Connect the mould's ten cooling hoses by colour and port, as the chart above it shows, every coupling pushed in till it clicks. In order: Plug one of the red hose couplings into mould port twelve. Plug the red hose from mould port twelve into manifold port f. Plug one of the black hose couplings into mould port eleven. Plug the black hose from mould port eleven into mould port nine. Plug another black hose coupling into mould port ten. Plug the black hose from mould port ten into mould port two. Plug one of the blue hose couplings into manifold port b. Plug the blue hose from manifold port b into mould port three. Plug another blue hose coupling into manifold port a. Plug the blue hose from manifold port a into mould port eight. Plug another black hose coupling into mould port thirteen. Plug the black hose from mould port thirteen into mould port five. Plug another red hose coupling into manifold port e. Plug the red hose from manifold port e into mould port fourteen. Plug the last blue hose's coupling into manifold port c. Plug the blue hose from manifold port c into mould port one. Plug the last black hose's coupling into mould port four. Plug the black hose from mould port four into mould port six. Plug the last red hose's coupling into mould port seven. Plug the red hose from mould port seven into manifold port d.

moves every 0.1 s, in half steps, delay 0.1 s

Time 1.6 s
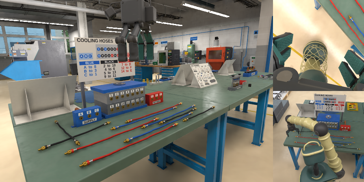C512 R504507360500600500534500594112e621418378

B509501583
B508501584
B508501585
B509501585
B509501583
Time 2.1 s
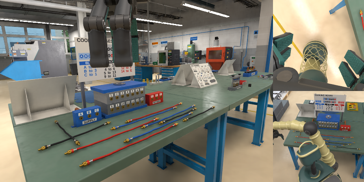C512 R499506311500600501504499600112e604418364

R500500500 B508501581
B508501580
B507501577
B507501573
B507501569
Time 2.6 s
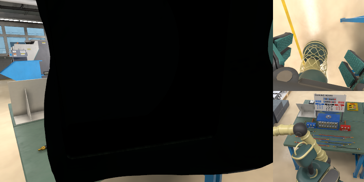C512 R510507261500600501472499596112e592418343

B506501564
B506501559
B505501553
B505501546
R500500502 B504501540
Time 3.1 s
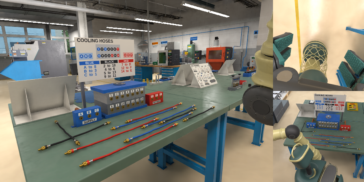C512 R524507233500600501453499588112e588418331

B503501533
B502500526
R498498502 B502500518
B501500510
R498500502
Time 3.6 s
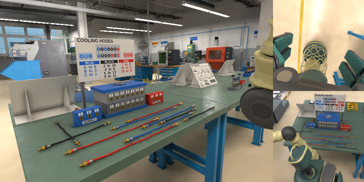C512 R532506221500600501445499583112e587418323

B502500495
B505500486
B508500476
R496502502 B511500467
B515500459
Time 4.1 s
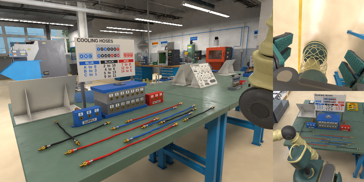C512 R525507225500600501449499586112e585418325

R498498502 B518500451
B520499443
B522499437
B524499432
B526498426
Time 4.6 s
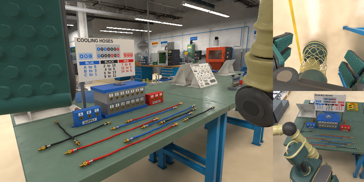C512 R498506246500600500466500594112e576417332

R498500500 B528498421
B530498418
R500500502 B531498415
B531497413
B531497412
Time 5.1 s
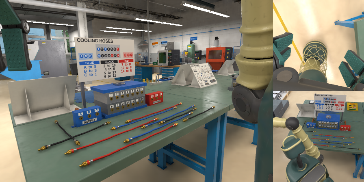C512 R464507291500600501498499600112e565417348

B532497414
B531497416
B530497417
B529497421
B528498426
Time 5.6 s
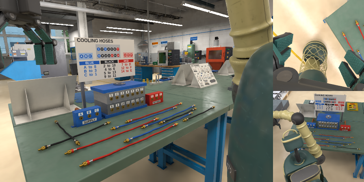C512 R447507337500600500526500597112e560417363

B526498431
B524498435
B522498441
B520499449
R500500498 B517499456
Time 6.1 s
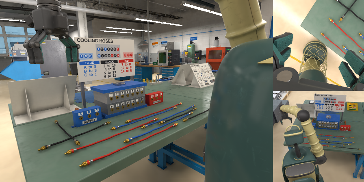C512 R443506380500600500548500587112e559417378

B514499463
R501498496 B511499471
B508499479
B504499487
R498500496
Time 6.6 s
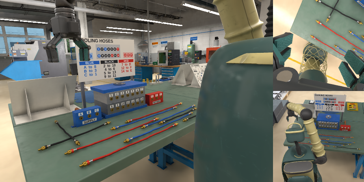C512 R445506400500600500558500581112e560417385

hold
hold
hold
hold
hold
R510514515500492500460e509498537 B500500500
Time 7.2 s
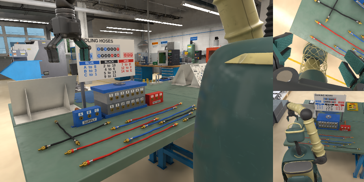C512 R444506400500600500558500581112e560418386

R521532536500484502460e517496572
R531548557498478502460e522498584
R541558568500472500465e522500578
R543564569502468500500
R543566571500466502500
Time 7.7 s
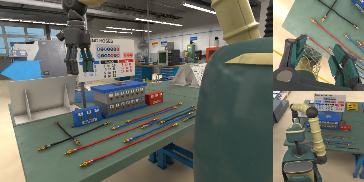C512 R452518413500600500542500591064e565417406

R546568575500466502500
R546566579500466500500
R546566575502466500500
R543566573502466502500
R545568573502466502500
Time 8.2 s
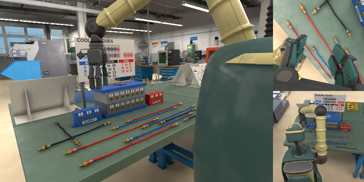C512 R464536433498600500511500599064e571421427

R546566575500466500500
R544566575500466500500
R544568575502468500500e524532582
R546568575502468502500e526536579
R546566575500466502500
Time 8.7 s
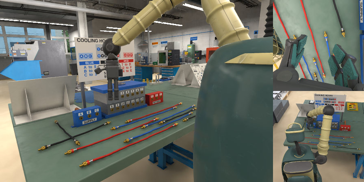C512 R474552451498600499482500598064e575427445

R545566573500466500500
R546566575502466500500
R545568573502466500500
R545566573500468500500
R543564571500468502500
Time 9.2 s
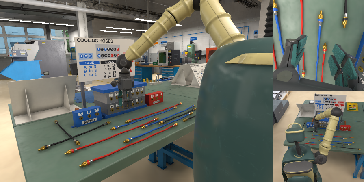C512 R486570471498600498452500588064e583439466

R538558566500472502500e534548560
R532546550502478500500e526540547
R523532535502484500500e516528530
R510516517502490500500
hold
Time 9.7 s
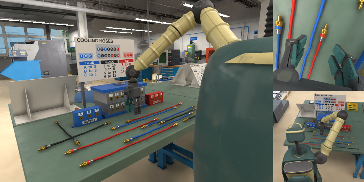C512 R496584487497600497433500574064e590451480

hold
R500498498
hold
hold
R496512502500504500462
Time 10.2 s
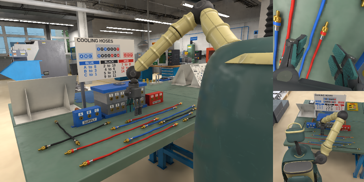C512 R496585488497600498432500573064e590451481

R493524505500506500500
R491534507500506500500
R493538505500506500500
R498534502
R500528500
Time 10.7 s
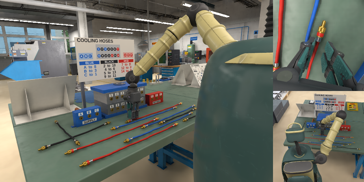C512 R494593489498600498435500576026e585453482

R500520500
R500514498
hold
R500506498500500500490
R500506498498500500490
